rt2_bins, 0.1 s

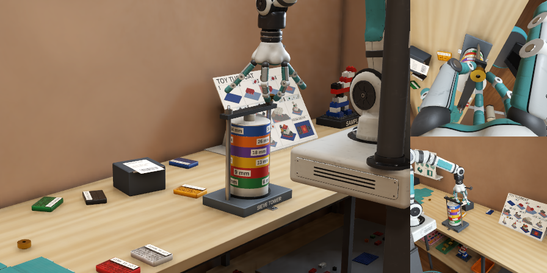R 447 -93 291, 0 0 -100, -82 57 0, 28, tips 0 -21 147, 113 -37 129, 13 17 147, -13 20 148, -111 -36 131. Base. Camera -659 1411 646, 65 -72 -25, -74 -67 0

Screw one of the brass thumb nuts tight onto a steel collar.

0 128 128 128 128 128 90 239 128 136 124 125 129 131 124 123 124 132 122 124 130 129 130 128 128 128
